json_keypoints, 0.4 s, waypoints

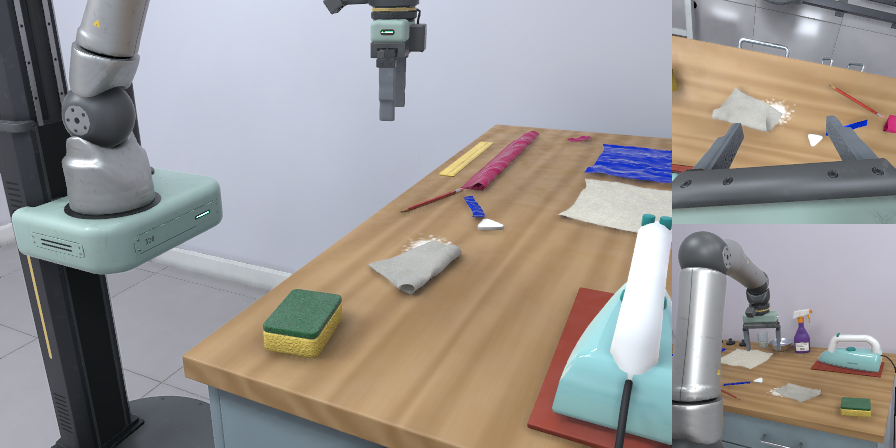R 534 111 211, 0 0 -100, -26 97 0, 96. Camera 898 -727 379, -45 82 -36, 88 48 -2
{"arm": {"points": [534.1, 110.6, 331.2, 548.9, 54.5, 211.2, 518.8, 166.6, 211.3]}}

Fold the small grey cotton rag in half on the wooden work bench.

{"arm": {"points": [549.2, 88.7, 301.7, 576.5, 42.3, 181.6, 521.3, 135.1, 181.8]}}
